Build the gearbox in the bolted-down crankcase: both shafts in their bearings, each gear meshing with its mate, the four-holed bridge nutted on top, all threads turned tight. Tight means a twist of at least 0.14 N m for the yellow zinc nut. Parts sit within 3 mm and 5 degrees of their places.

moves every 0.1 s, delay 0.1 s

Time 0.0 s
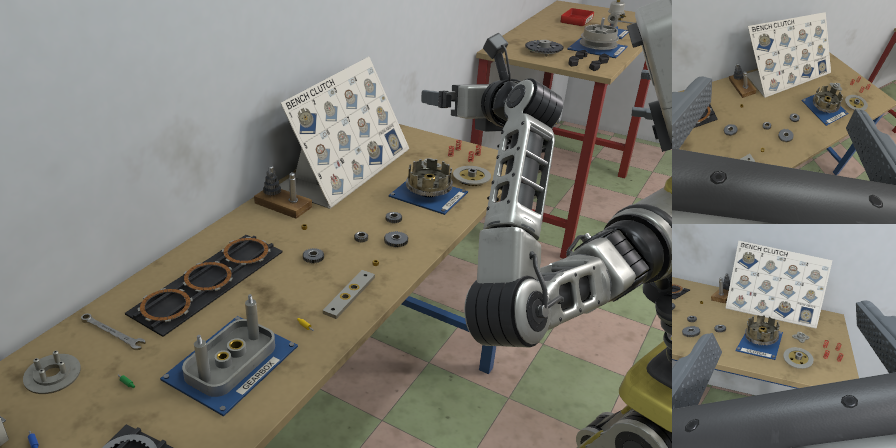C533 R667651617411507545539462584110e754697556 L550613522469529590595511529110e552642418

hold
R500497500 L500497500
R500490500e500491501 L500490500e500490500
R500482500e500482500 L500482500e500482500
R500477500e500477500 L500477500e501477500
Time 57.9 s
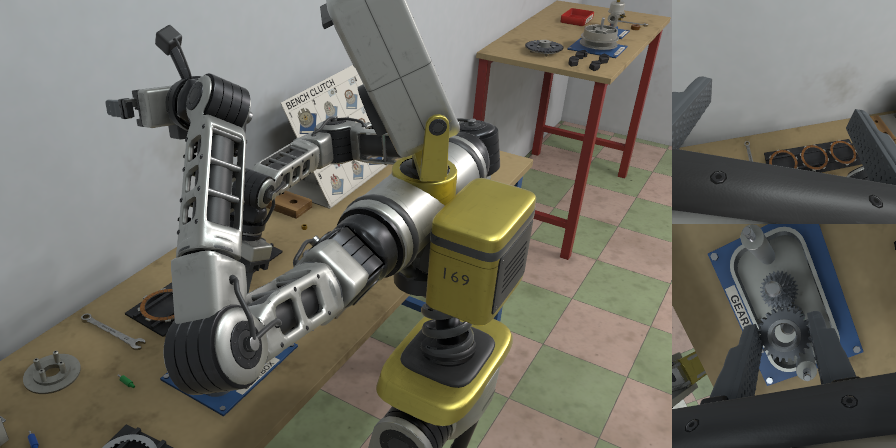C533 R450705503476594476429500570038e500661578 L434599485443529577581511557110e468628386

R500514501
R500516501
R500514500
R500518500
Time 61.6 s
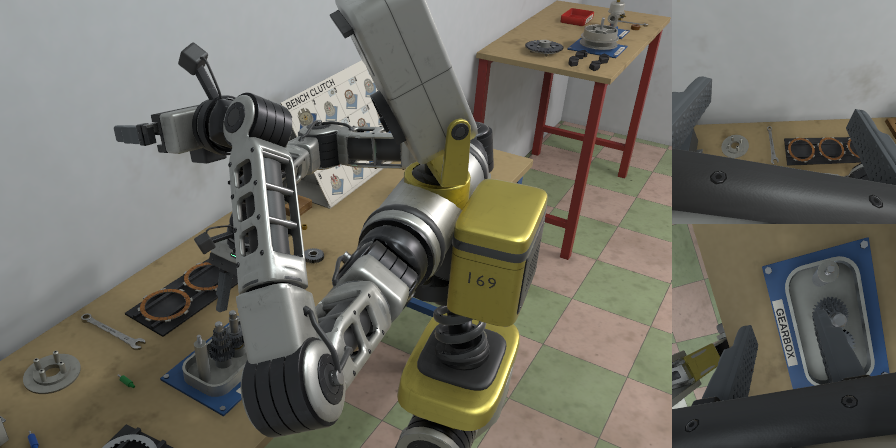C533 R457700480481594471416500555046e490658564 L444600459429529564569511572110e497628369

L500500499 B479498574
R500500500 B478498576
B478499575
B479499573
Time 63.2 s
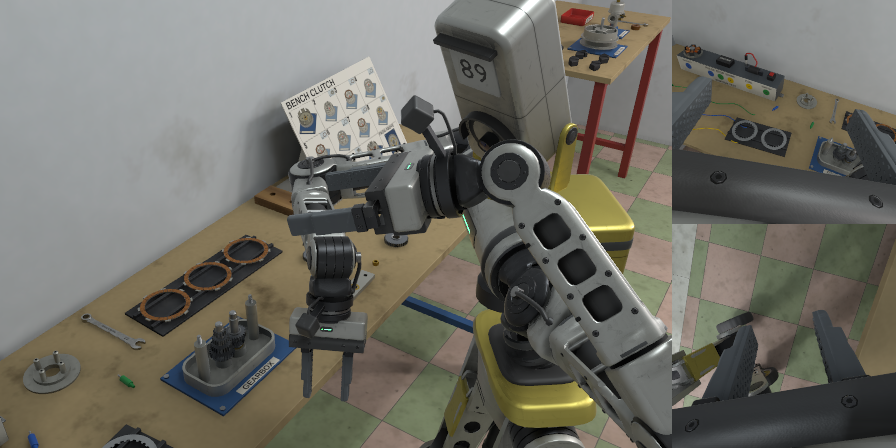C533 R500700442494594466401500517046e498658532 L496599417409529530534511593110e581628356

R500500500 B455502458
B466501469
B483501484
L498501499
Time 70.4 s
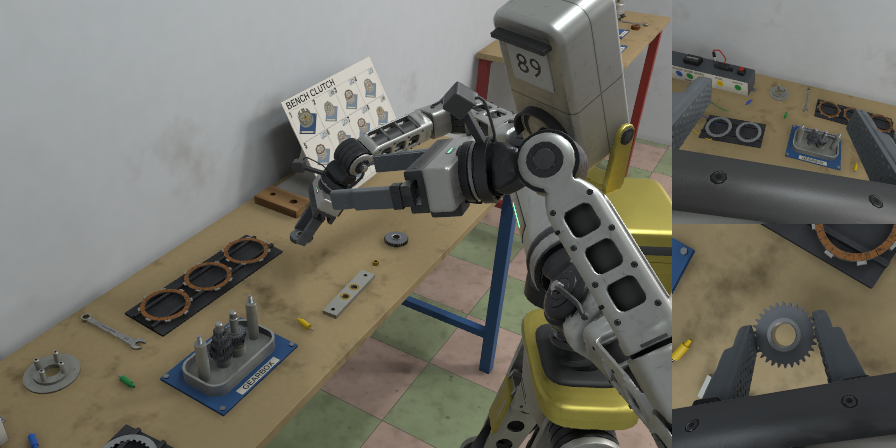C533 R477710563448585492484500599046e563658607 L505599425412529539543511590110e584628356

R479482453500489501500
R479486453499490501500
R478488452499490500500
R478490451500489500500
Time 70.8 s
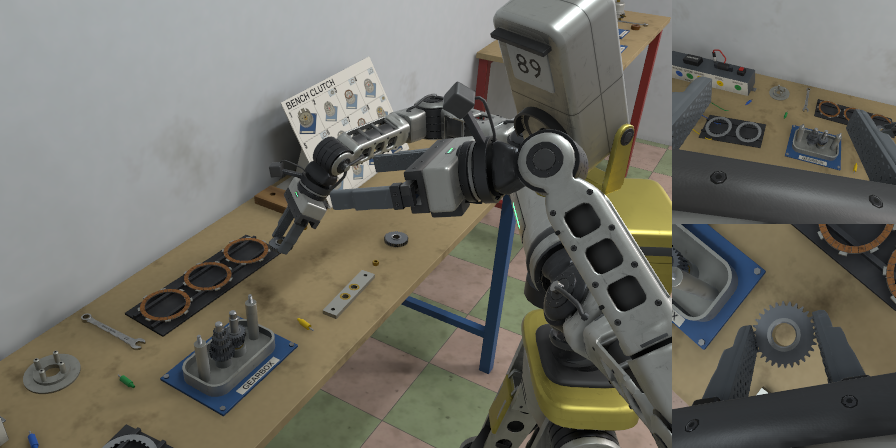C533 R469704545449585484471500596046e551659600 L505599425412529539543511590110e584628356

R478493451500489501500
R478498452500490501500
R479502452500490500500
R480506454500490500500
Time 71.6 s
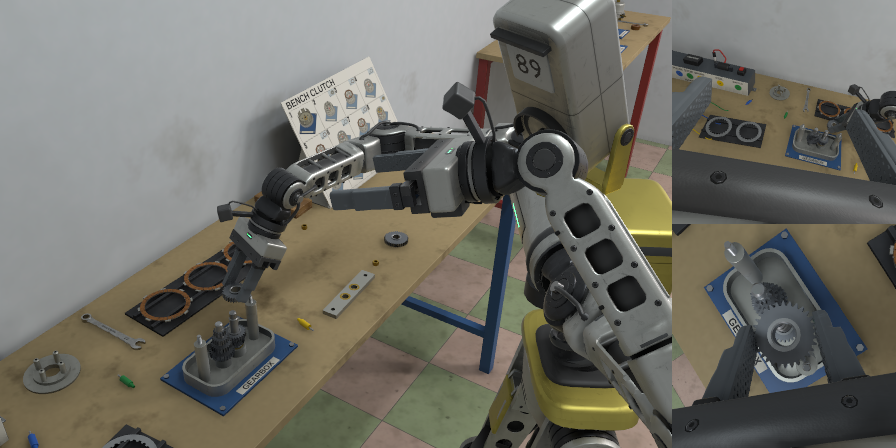C533 R451704505456585470444500583046e526662573 L505600425412529539543511590110e584628356

hold
hold
R500506501
R500512500500501500500
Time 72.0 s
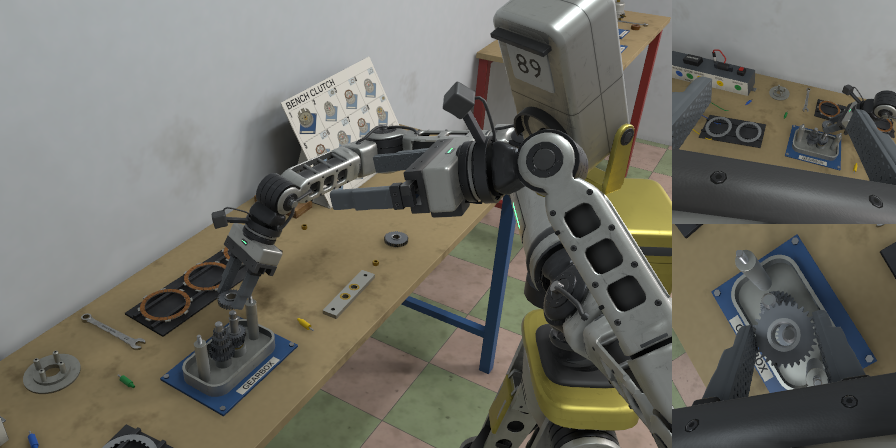C533 R450705503457585469442501582046e526662570 L505599425412529539543511590110e584628356

R500514500
R500513500
R500514501
R500516500
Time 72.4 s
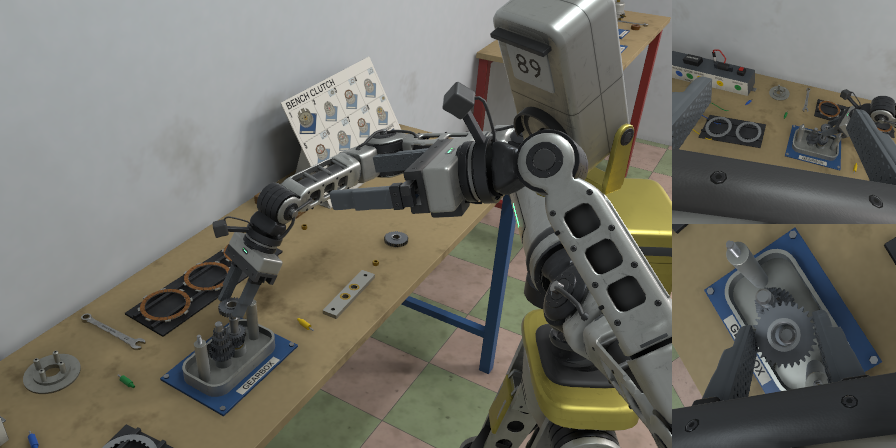C533 R450711503457585469443501582046e526665570 L505599425412529539543511590110e584628356

R500519500
R500521500
R500517500e500503498
R501511500e500501499
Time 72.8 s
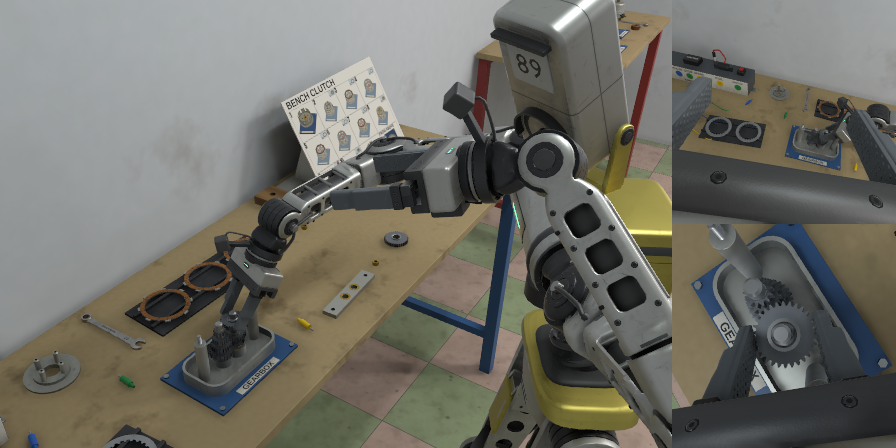C533 R450719503457585469443501582046e526669569 L505600425412529539543511590110e584628356

R501505500
hold
R500501500
hold
R500501500501500500510
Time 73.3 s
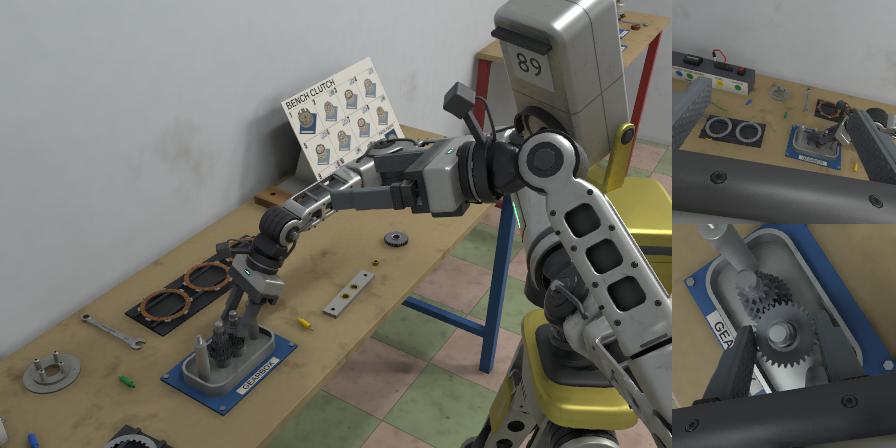C533 R450722503457585469443500582046e527669569 L505600425412529539543511590110e584628356

R500501500501500500509
R500498500
R500488500
R500476500
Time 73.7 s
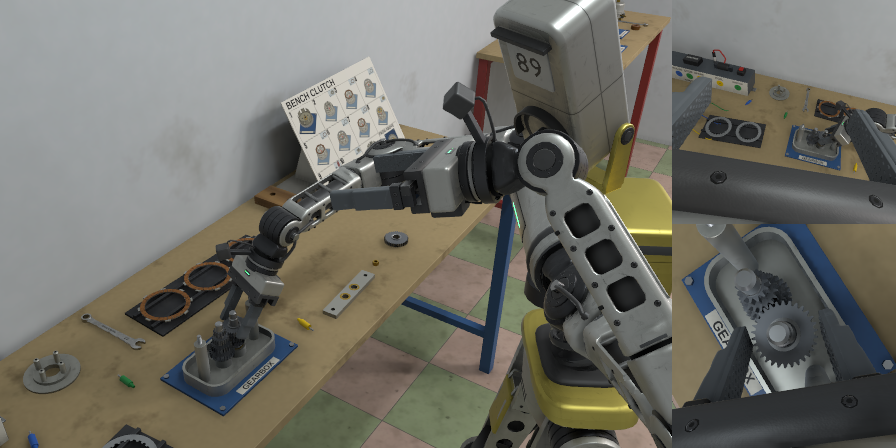C533 R450722503457585470443500582055e526668569 L505600425412529539543511590110e584628356

R501465501
R503461505500501500525
R515472518500503500500
R528487532500506500500
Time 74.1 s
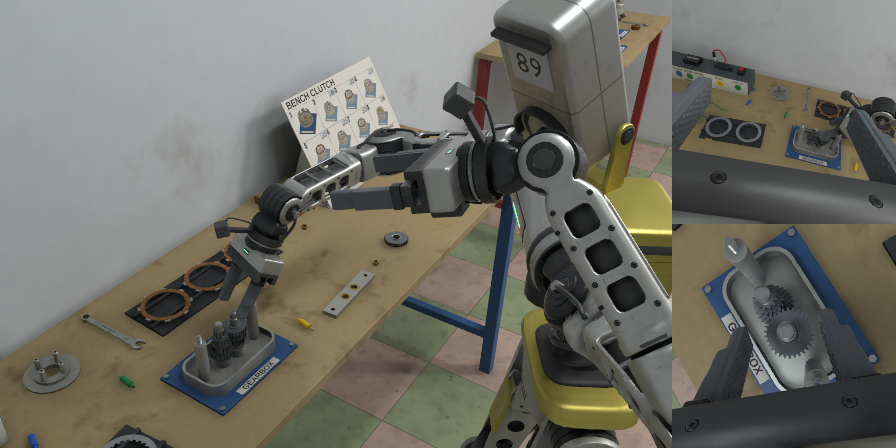C533 R451707505456585470444500583073e528662574 L505600425412529539543511590110e584628356

R534497540499508499500
R536502541499508499500
R536504541500508499500
R537505542501508499500
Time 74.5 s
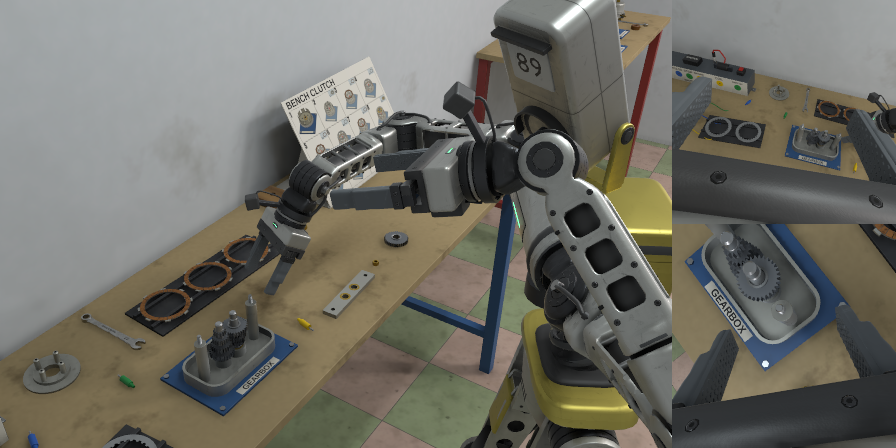C533 R466705522453585475453500588080e541661592 L505600425413529539543511590110e584628356

R537506542500508499500
R537507542500508499500
R536507542500508499500
R536508541500508499500
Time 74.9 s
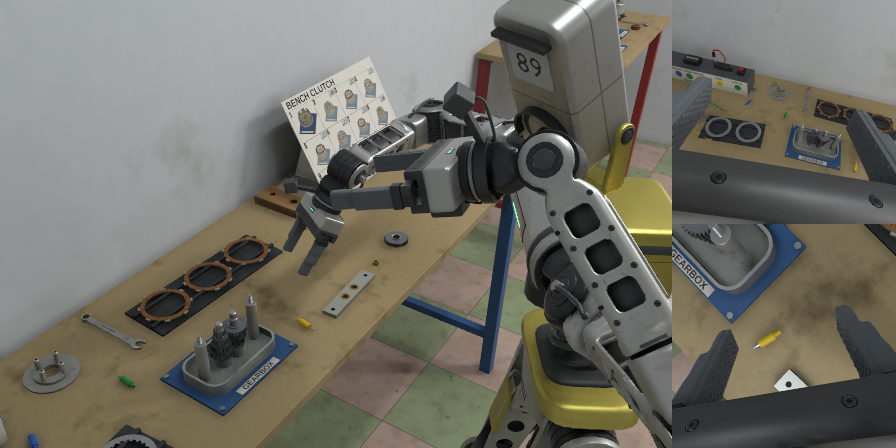C533 R480707538452585481463500593080e555660602 L505599425413529539543511590110e584628356

R536509541500508499500
R536509541501508499500
R536509541501508499500
R536510541500508499500
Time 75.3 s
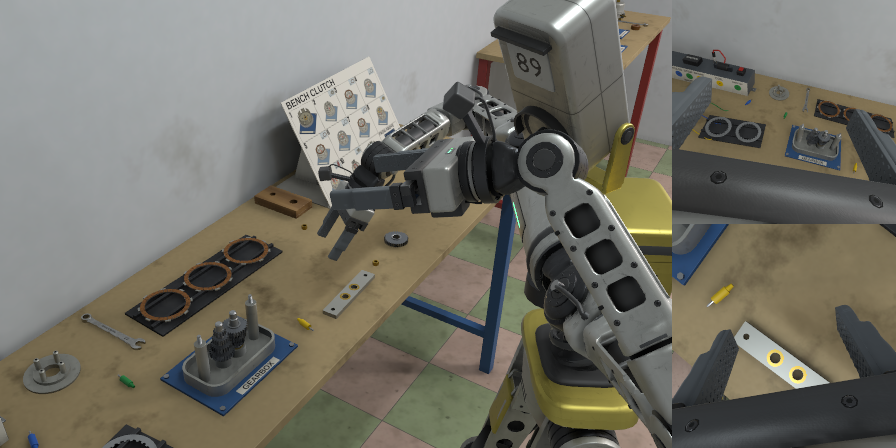C533 R498711558450586488477500597080e583654612 L505599425413529539543511590110e584628356

R536511541500508500500
R535512541500508500500
R535513540500508499500e544480495
R535513541500508499500
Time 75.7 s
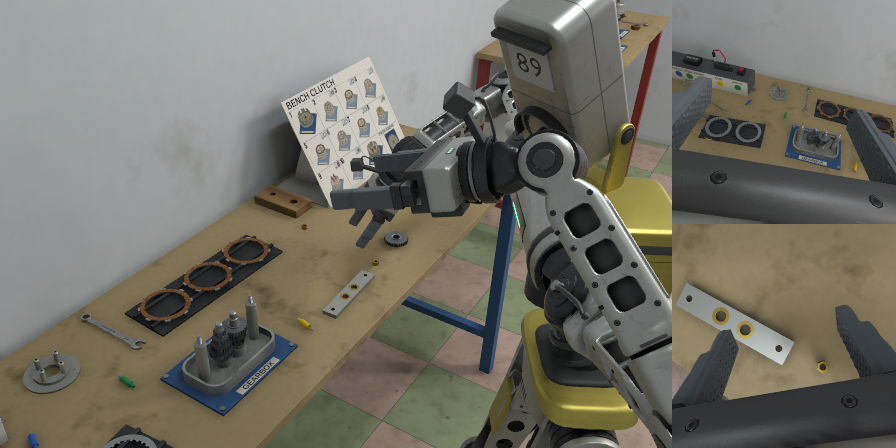C533 R514716576449586494489500599080e604644612 L505599425413529539543511590110e584628356

R535513540500508499500
R536514540500508499500
R534515538500508500500
R531515535501508500500
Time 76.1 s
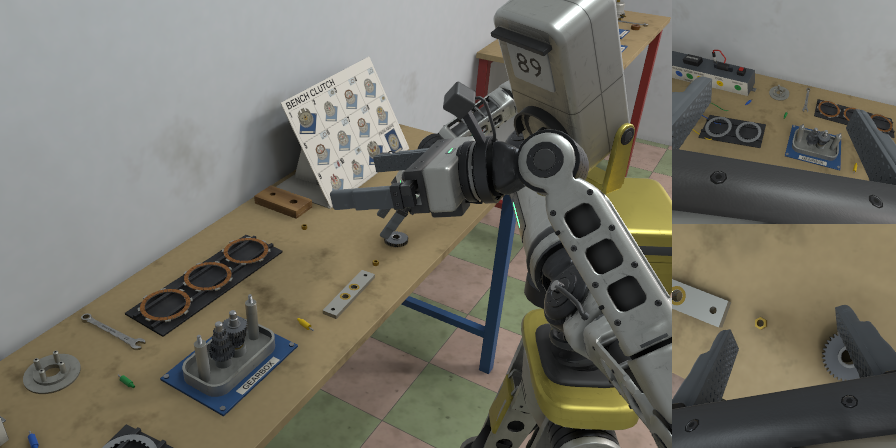C533 R530722594450586500501501600080e618635607 L505599425413529539543511590110e584628356

R524511528501506499500
R516507519500504499500
R507504509
hold
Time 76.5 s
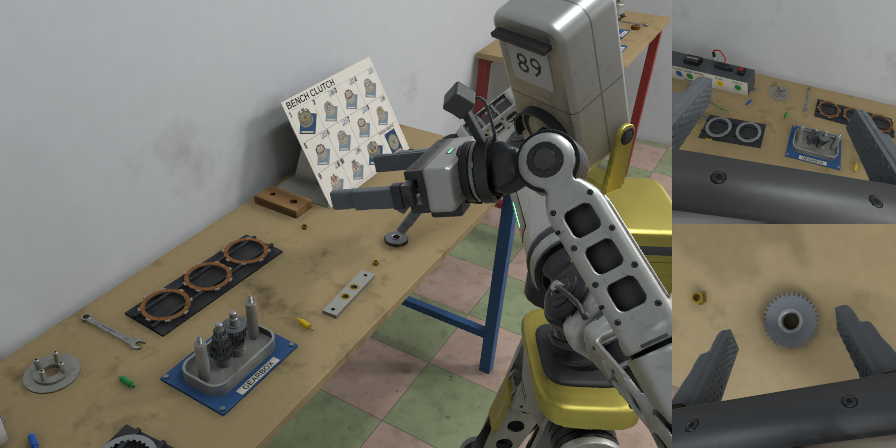C533 R539727605450587504509500600080e621632605 L505599425412529539543511590110e584628356

hold
hold
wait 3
R499500499
hold
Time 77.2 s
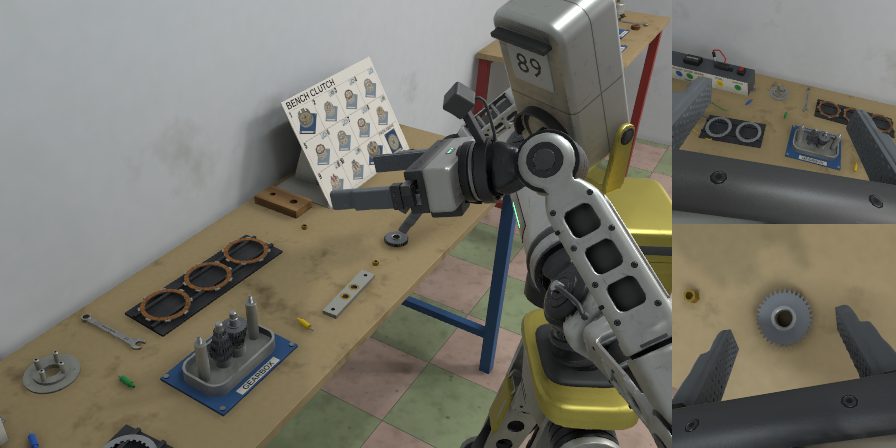C533 R539727605450587504509500600080e621632605 L505599425412529539543511590110e584628356

R500500500
hold
hold
R497509500
R494519499
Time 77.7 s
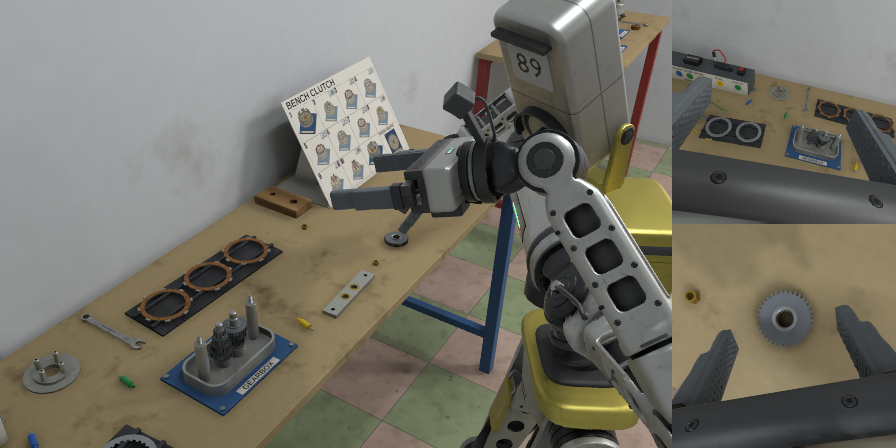C533 R539727604450587504509500600080e621632605 L505599425412529539543511590110e584628356

R492523499
R493523500
R495519501
R496513501
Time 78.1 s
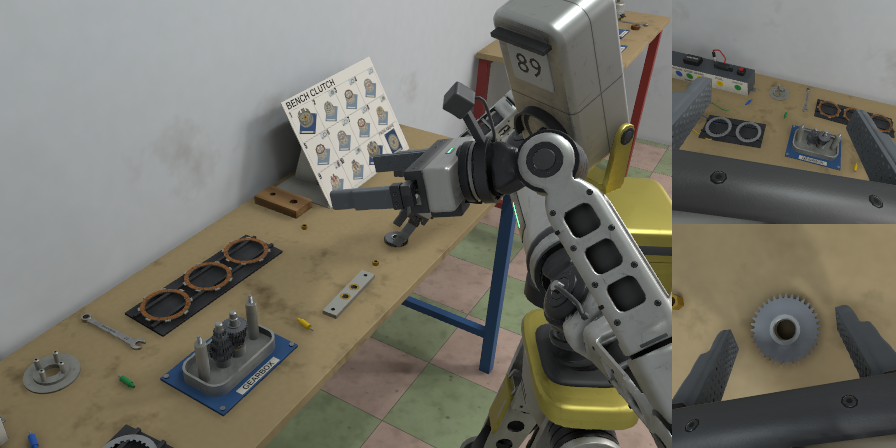C533 R535738604450587504509500600080e615640609 L505599425413529539543511590110e584628356

R498506500
hold
hold
R500500500500500500460
R500500500500500500460
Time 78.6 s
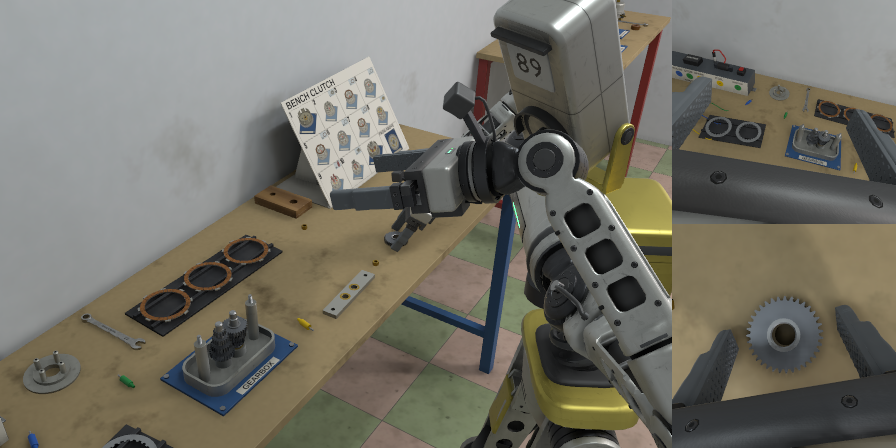C533 R535739604450587504509500600080e613641609 L505599425412529539543511590110e584628356

R500500500500500500460
R500500500500500500490
R500500500500500500490
R500500500500500500490
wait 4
R503488500
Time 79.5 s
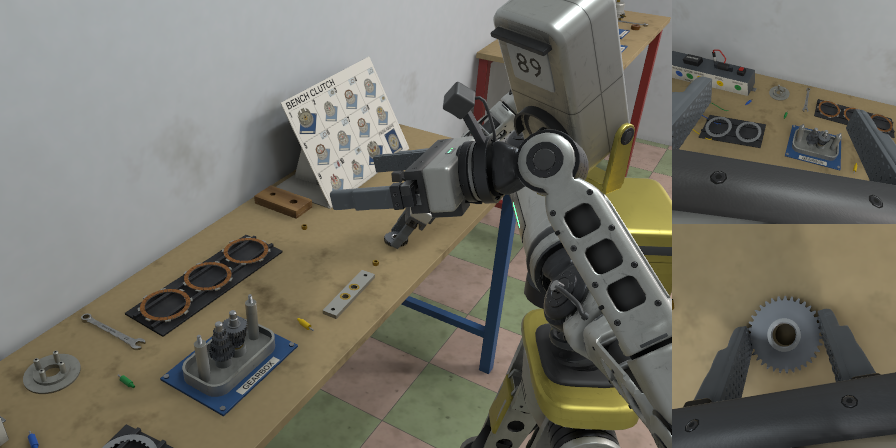C533 R535739604450587504509500600054e613641609 L505599425412529539543511590110e584628356

R506476499
R505469495
R500467490500499500500
R487468480500496500500
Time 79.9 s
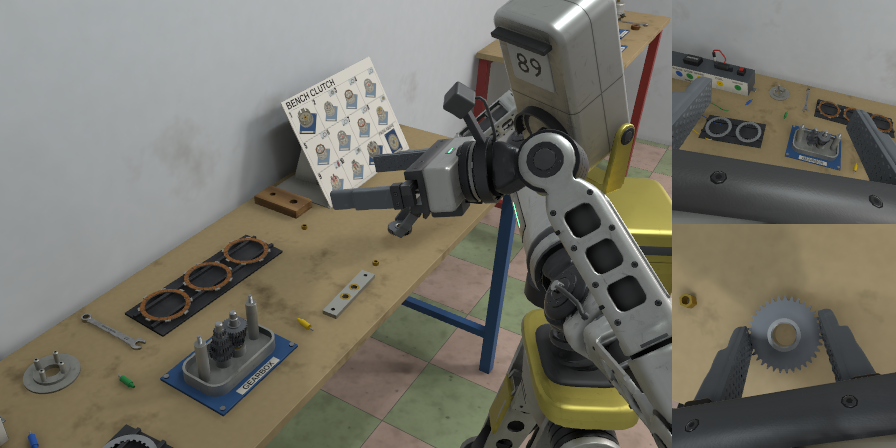C533 R537729603450587504509500600054e618636607 L505599425412529539543511590110e584628356

R475472469500494500500
R468476463500494500500
R466477463500494501500
R466478462500494501500
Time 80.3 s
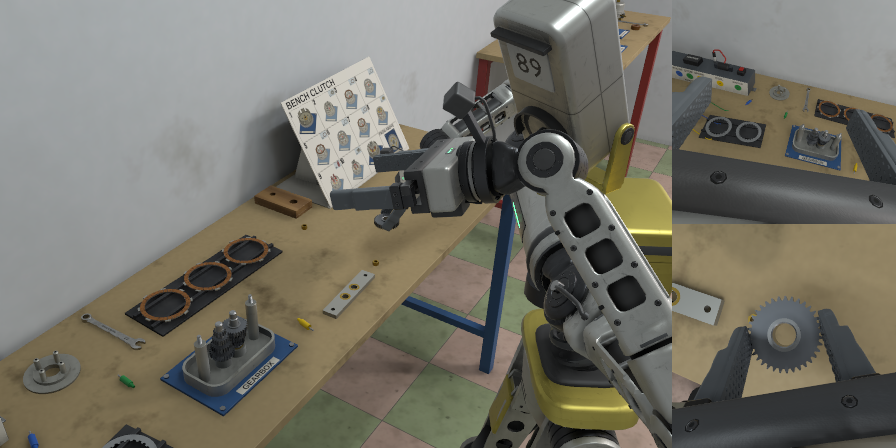C533 R526717589451587500501500600054e616636608 L505600425412529539543511590110e584628356

R466480461500494500500
R465483461500494500500
R464484460499494501500
R464485460499494501500
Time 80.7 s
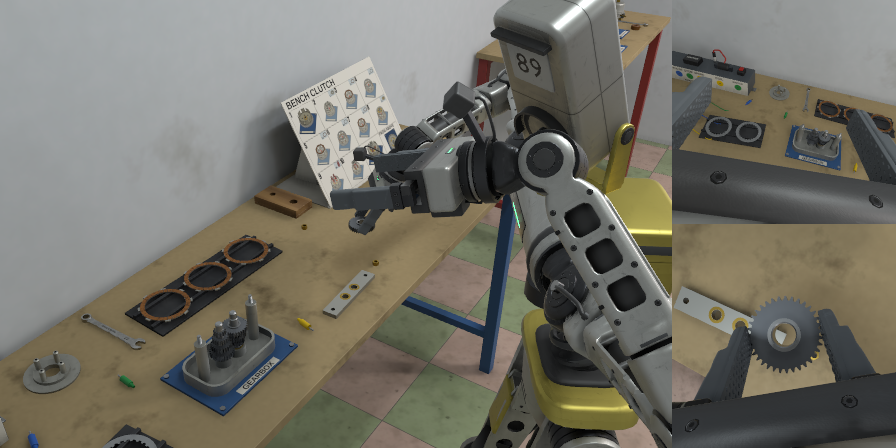C533 R508708570450587495490500600054e595648613 L505599425412529539543511590110e584628356

R465487460500494500500
R465488459500494500500e443517491
R464489459500494501500e444513486
R464491459500494501500e446510482
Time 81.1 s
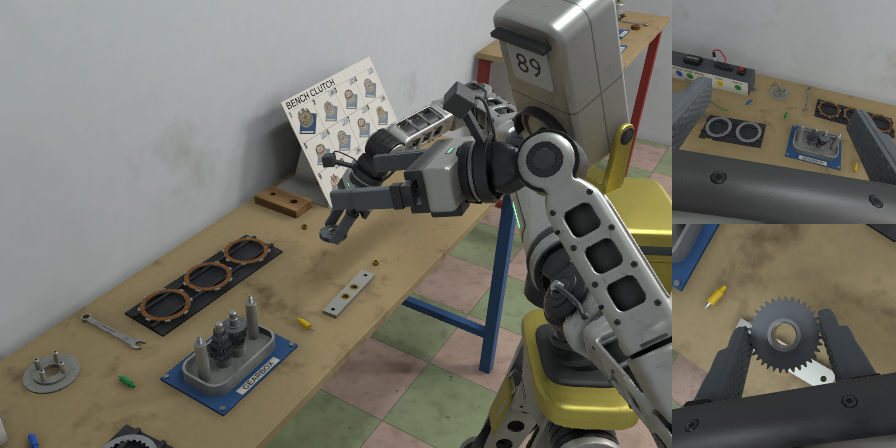C533 R493703552451587491481500598054e570656609 L505599425412529539543511590110e584628356

R464493459500494501500
R464494459500494501500
R464496458500494500500
R464498458500494500500
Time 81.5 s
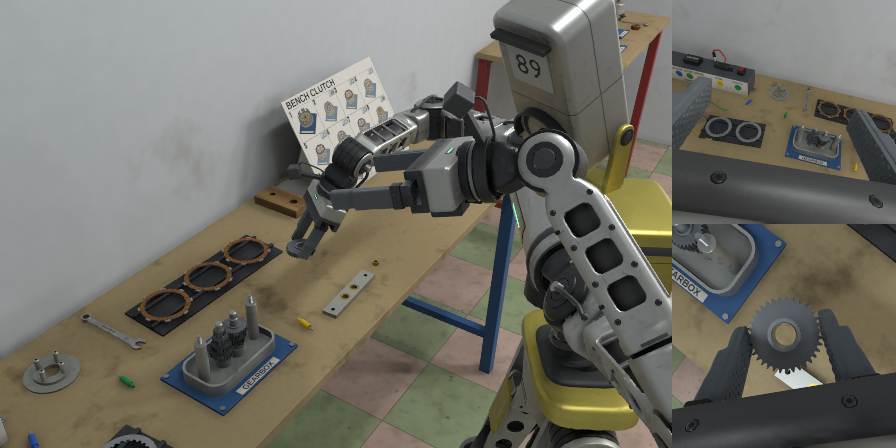C533 R479701537452587487474500596054e553659602 L505599425412529539543511590110e584628356

R464500458500494501500
R465502459500494501500
R465504459499494501500
R466506461499494501500
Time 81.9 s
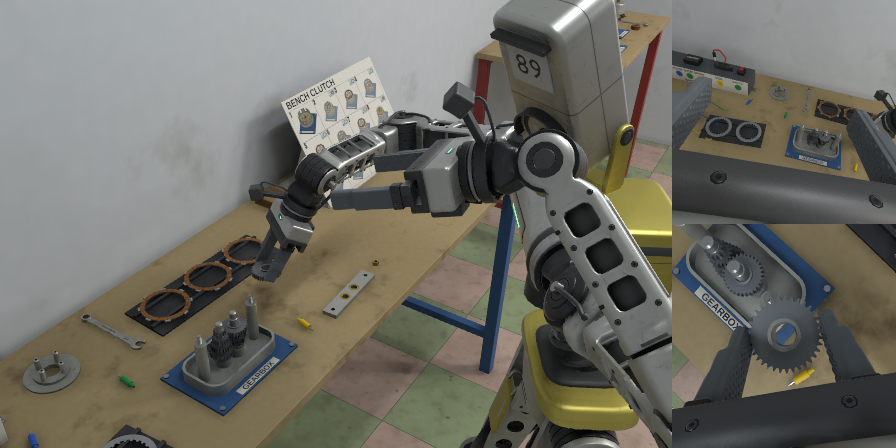C533 R461702516454587482464500593054e532662582 L505599425412529539543511590110e584628356

R469508465500494500500
R476507473500496500500
R484505482500497501500
R492502492
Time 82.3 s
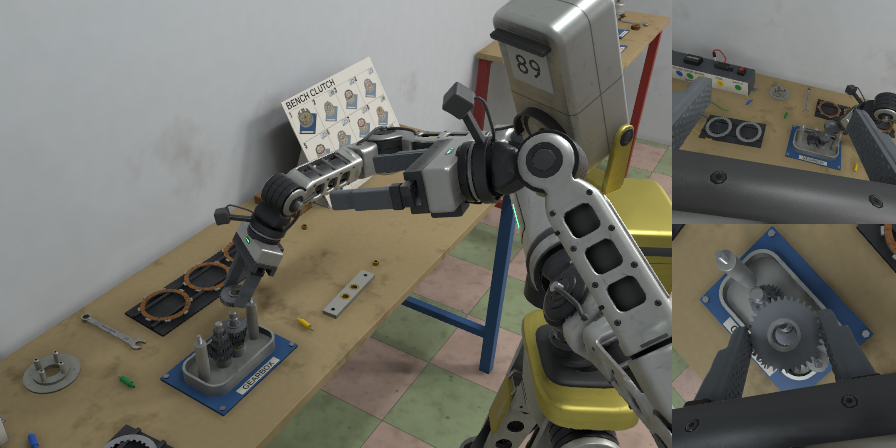C533 R451705504455587479458500591054e525662570 L505600425412529539543511590110e584628356

hold
hold
hold
hold
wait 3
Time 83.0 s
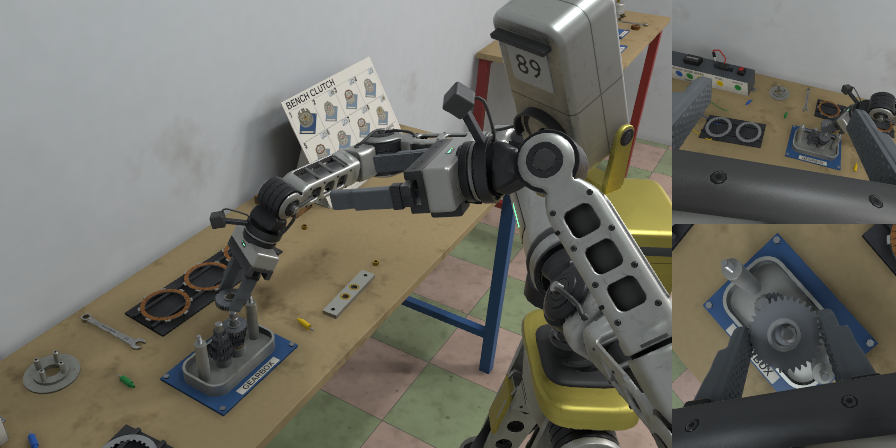C533 R450705503455587479457500590054e524663567 L505600425412529539543511590110e584628356

hold
R501506501
R501512501
R501515500
R500513500
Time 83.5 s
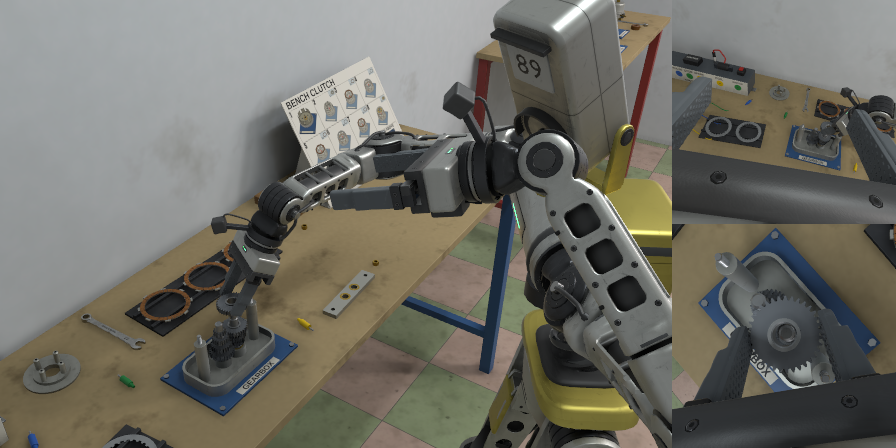C533 R450710504455587479457500590054e525665567 L505600425413529539543511590110e584628356

R500515500
R500516500
R500515500
R501512500
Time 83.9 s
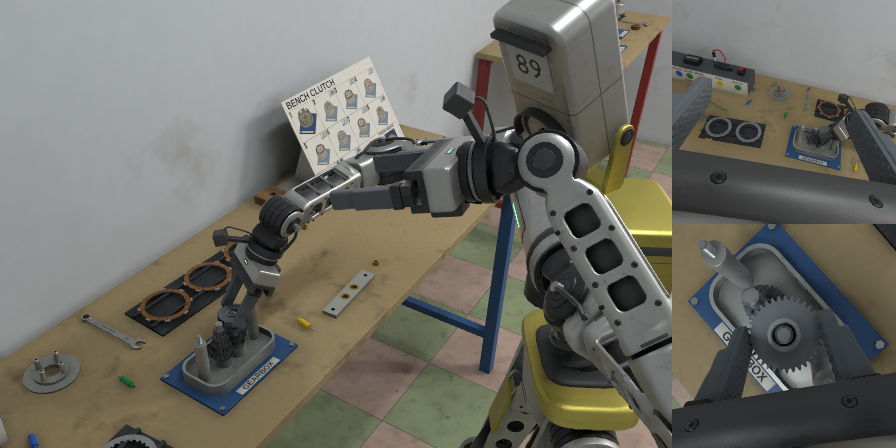C533 R450717504455587479457500590054e525668567 L505600425413529539543511590110e584628356

R500506500
R500502500
hold
hold
R500501500500500500510
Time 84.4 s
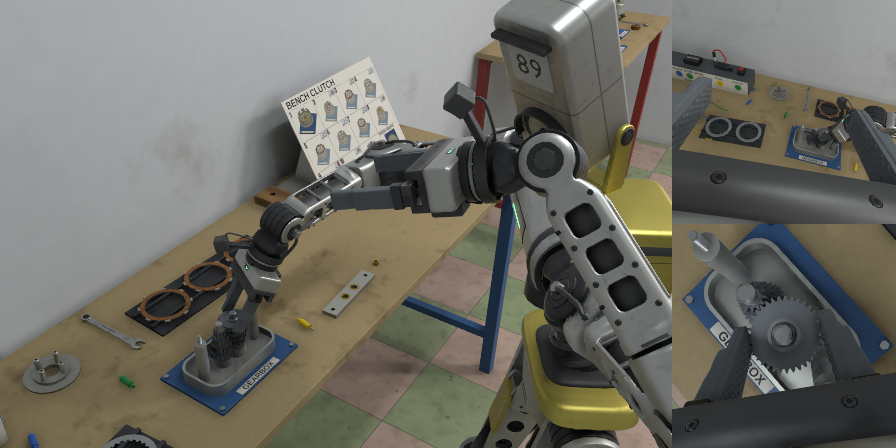C533 R450718503455586479457500590054e525669567 L505599425412529539543511590110e584628356

R500501500500500500509
hold
hold
R500493500
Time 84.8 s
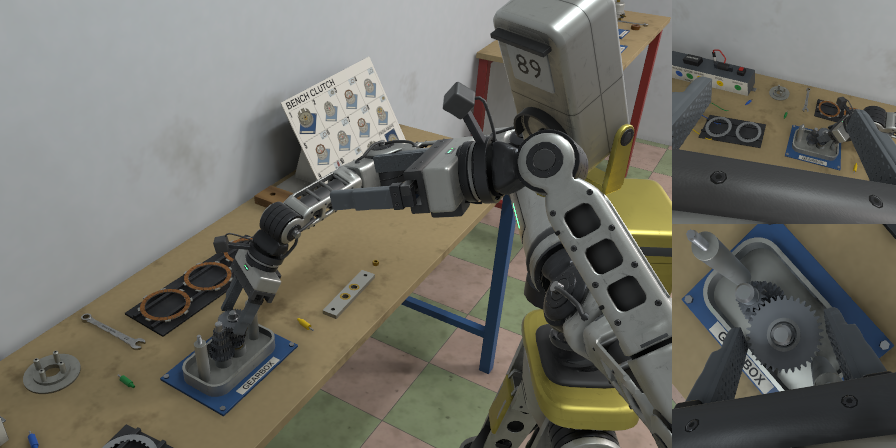C533 R450718503455587479457500590063e525669567 L505600425412529539543511590110e584628356

R500481500
R504472504500499500500
R511470510500497500500e504484517
R522478520500494500500e512488529
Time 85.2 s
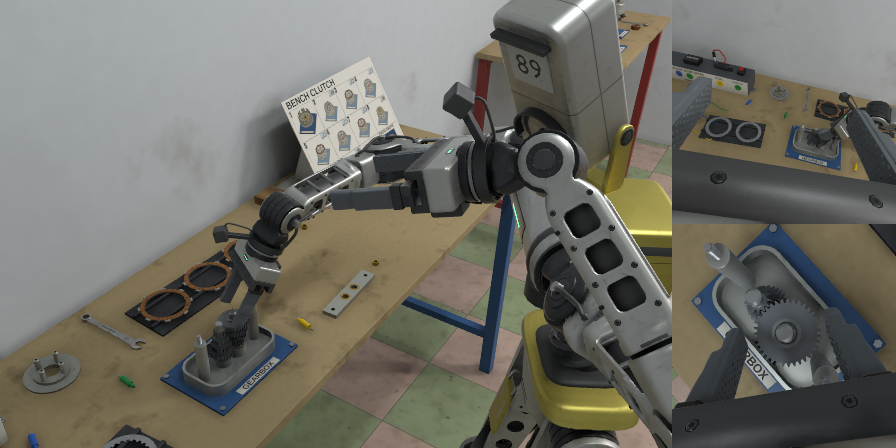C533 R451710505455587478456500590063e526664571 L505600425412529539543511590110e584628356

R533491529500491499500e524497541
R539503535500490499500e532500546
R541509537500489500500e537500545
R541511536500488500500e541503541
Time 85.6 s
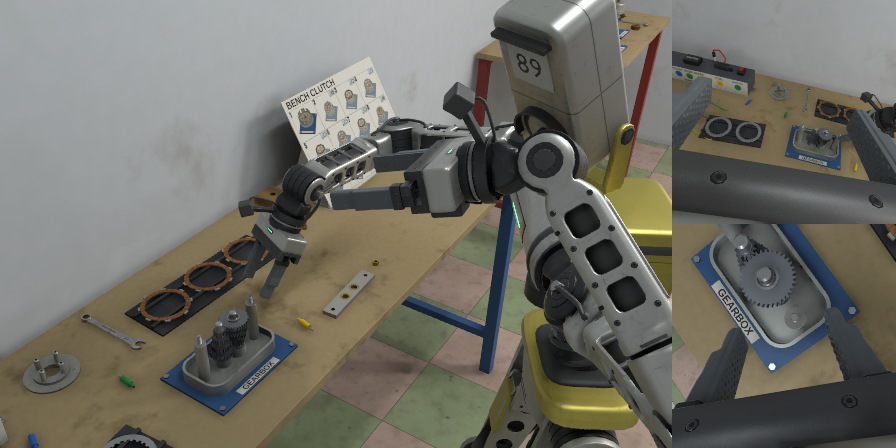C533 R466706518458587473445500583063e539663589 L505600425413529539543511590110e584628356

R541513536500488499500e543501537
R541516536500488499500
R540517535500488499500
R539518535500489499500
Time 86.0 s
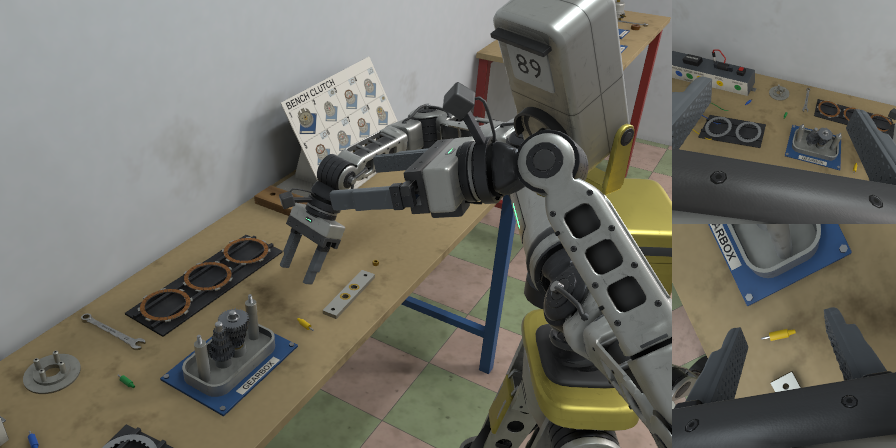C533 R484712533464587466431500572063e558662604 L505600425413529539543511590110e584628356

R539520534500489500500
R538522533500489500500
R535523531500489499500
R529520526500491499500
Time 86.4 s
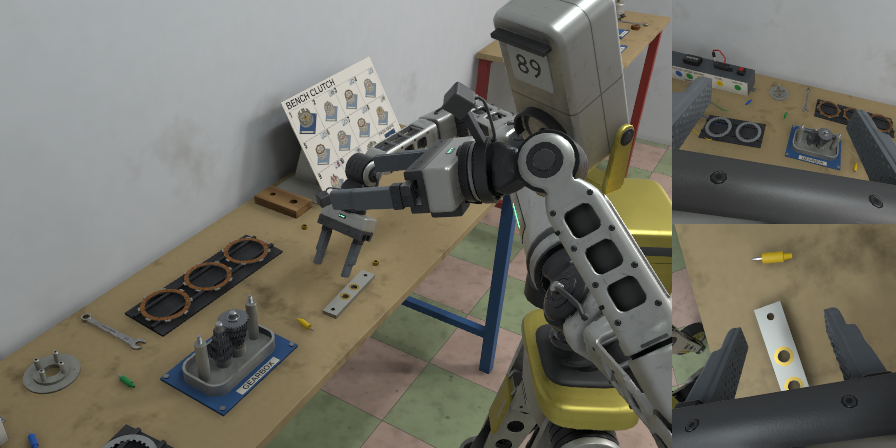C533 R500721548470587460420500560063e577659611 L505599425413529539543511590110e584628356

R521515519500493500500
R513509511500496500500
R505504505
hold
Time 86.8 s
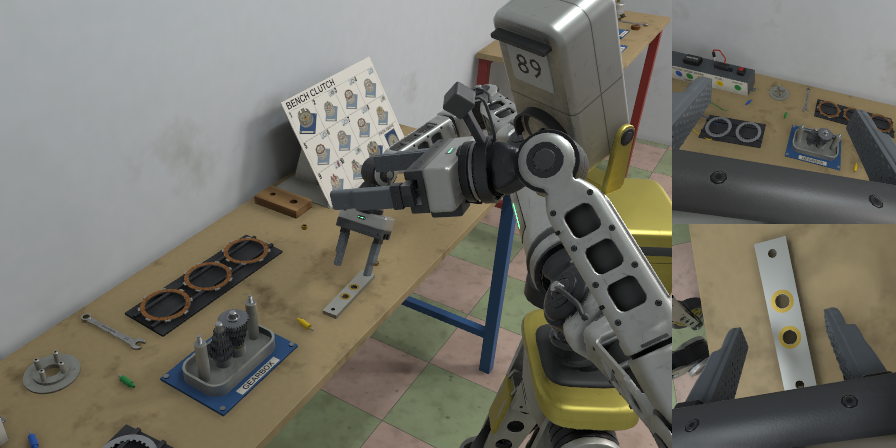C533 R508727555474587457415500553063e583657612 L505599425413529539543511590110e584628356

hold
hold
hold
R498509496
R496518493
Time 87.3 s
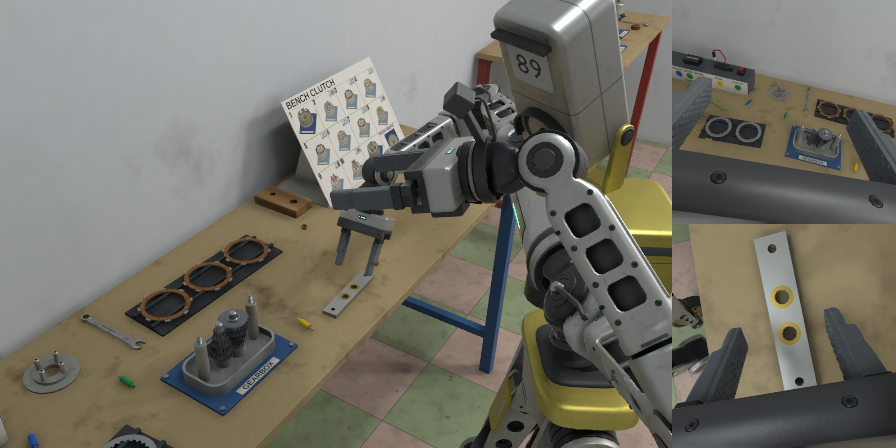C533 R508727555474587458415500553063e582657612 L505599425412529539543511590110e584628356

R496524492
R496524493
R497519495
R499513497
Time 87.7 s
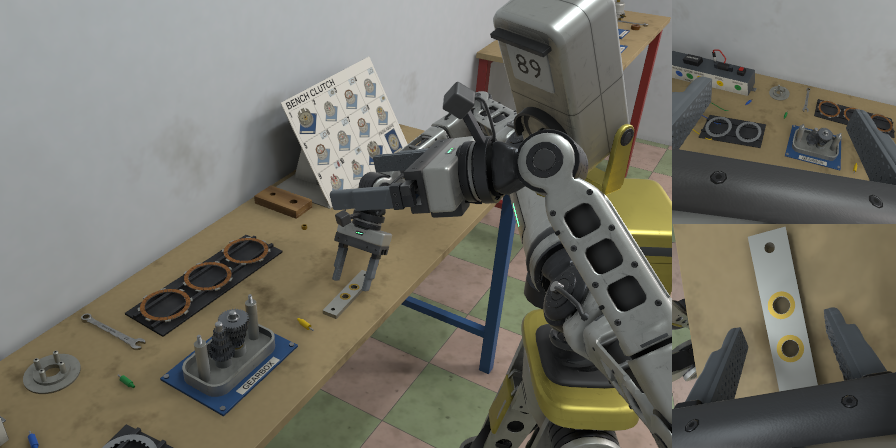C533 R507736552474587457415500553063e578661611 L505599425412529539543511590110e584628356

R499506499
R500502500
hold
R500500500500500500460
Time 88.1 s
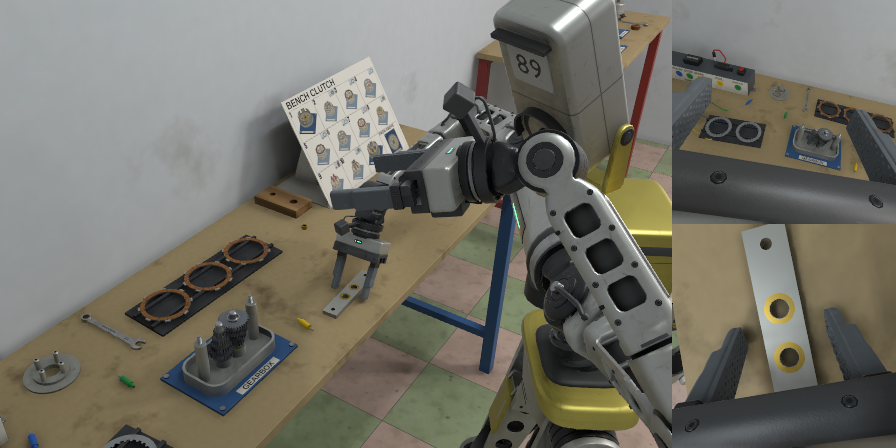C533 R506740551474587457415500553063e577663610 L505599425412529539543511590110e584628356

R500500500500500500460
R500500500500500500460
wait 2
R500500500500500500464
hold
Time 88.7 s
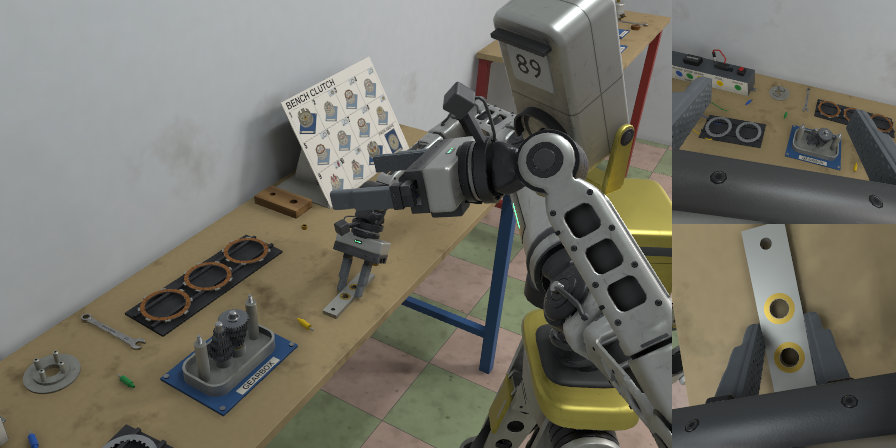C533 R506740551474587457415500553033e577663610 L505599425412529539543511590110e584628356

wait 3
R501488503
R502476505
R501468504
R497465500
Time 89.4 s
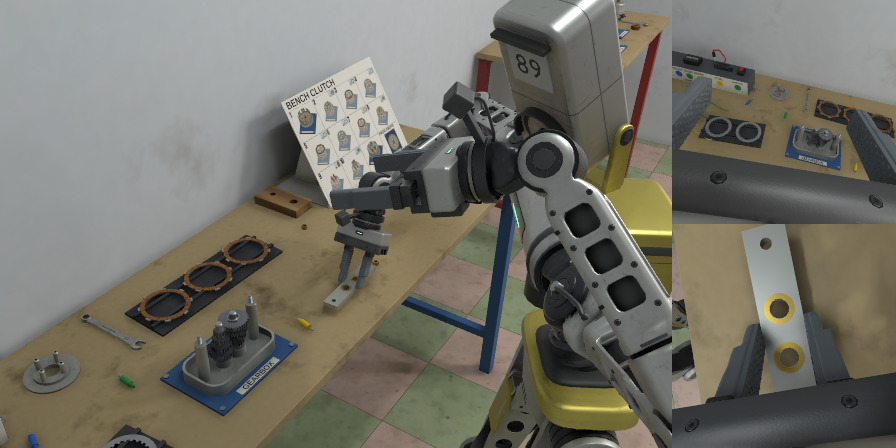C533 R507731553474587458415500553033e580659611 L505599425412529539543511590110e584628356

R486464489
R475464478500501500500e475500495
R468467471
R466470469
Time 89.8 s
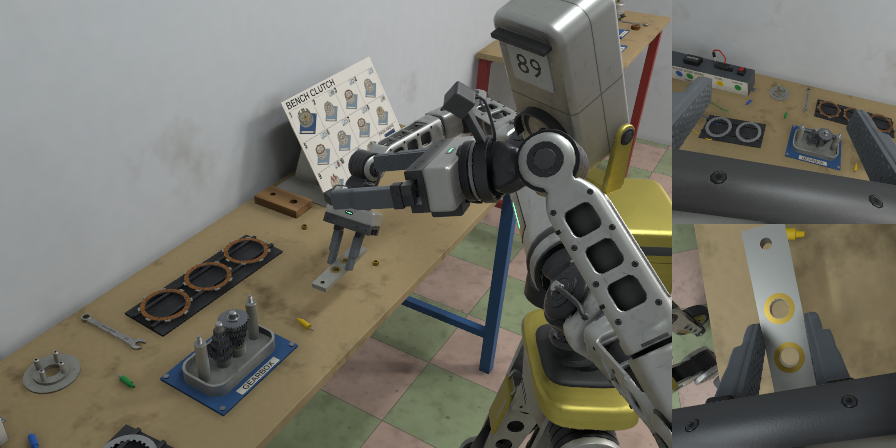C533 R497716545474587458416500554033e571659609 L505599425412529539543511590110e584628356

R465474468500501500500
R464476467
R463479466499501501500
R462482465499501501500
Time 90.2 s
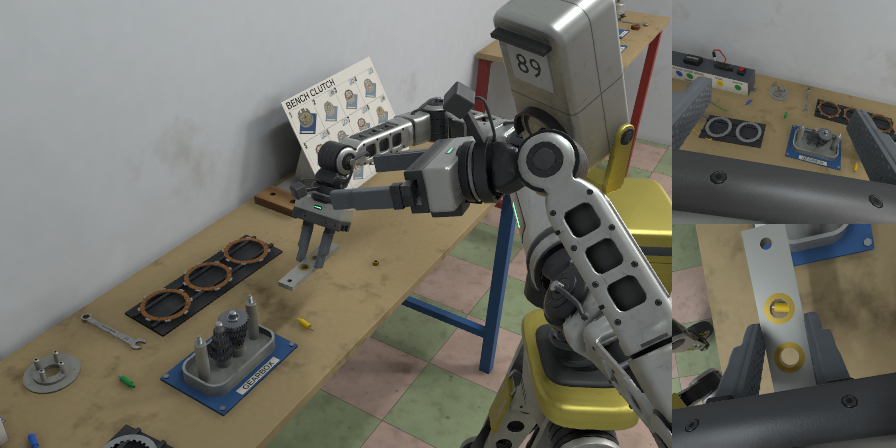C533 R482705530473587458416500554033e552661600 L505600425412529539543511590110e584628356

R461486464500501501500
R460490464500502501500
R460496464
R461500464
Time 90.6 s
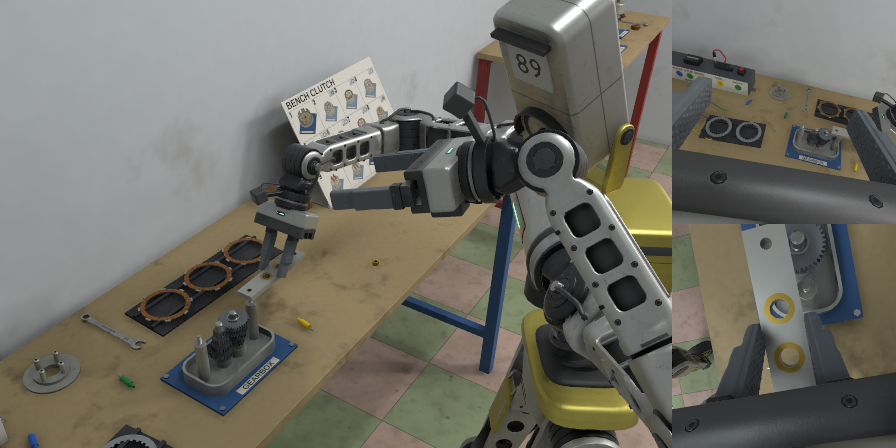C533 R464701515472587458417501556033e534661584 L505599425412529539543511590110e584628356

R463505466500501501500
R466509469
R473510476
R482508485500501500500
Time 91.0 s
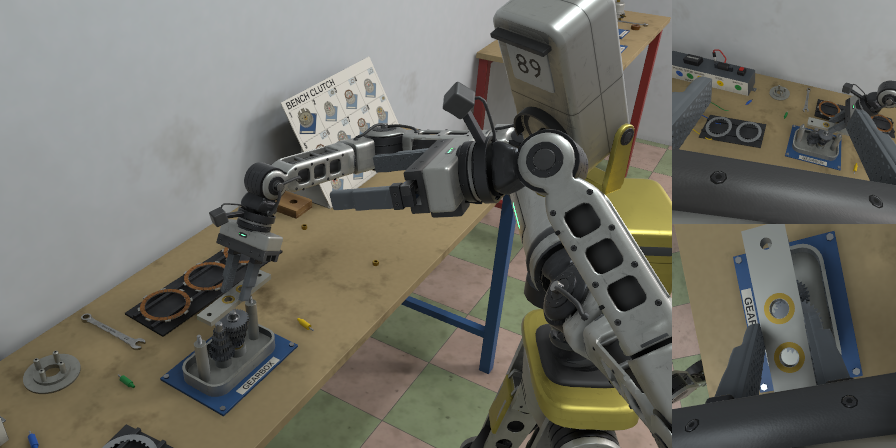C533 R450704501472587459418500557033e523661566 L505600425412529539543511590110e584628356

R492505494
R498501499
hold
hold
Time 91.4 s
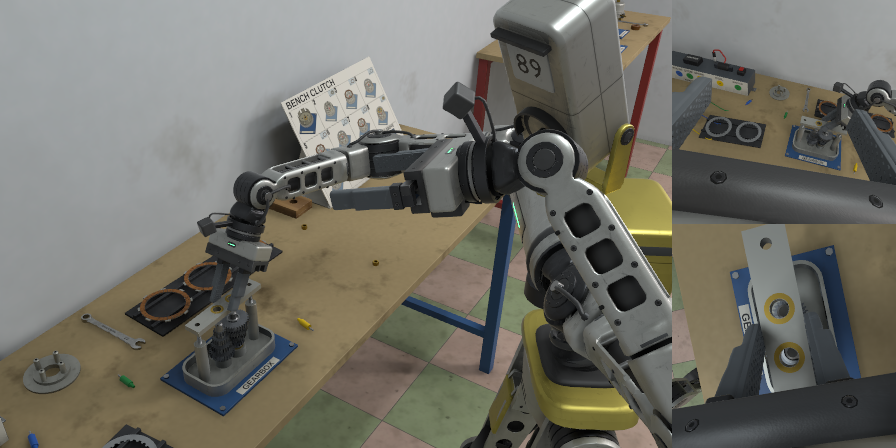C533 R448705499472587459418500557033e522662563 L505599425412529539543511590110e584628356

R500506500
R500513500
R500515500
R500514500
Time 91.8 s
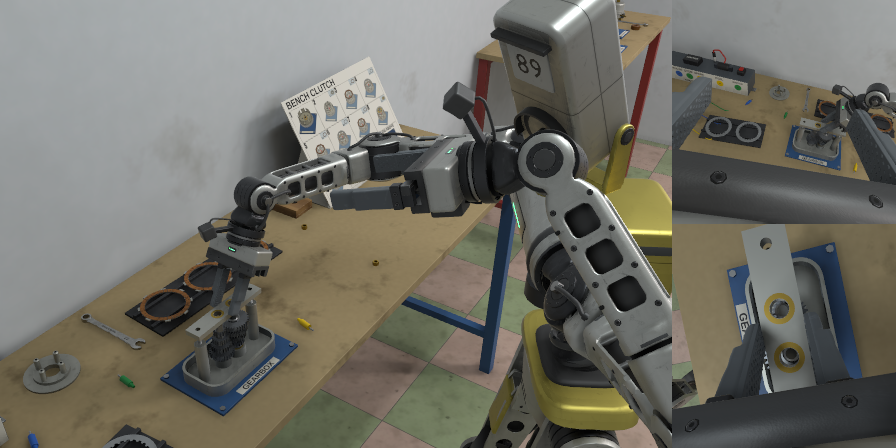C533 R448710499472587459418500557033e523664563 L505600425413529539543511590110e584628356

R500512500
R500510500
R500506500
hold
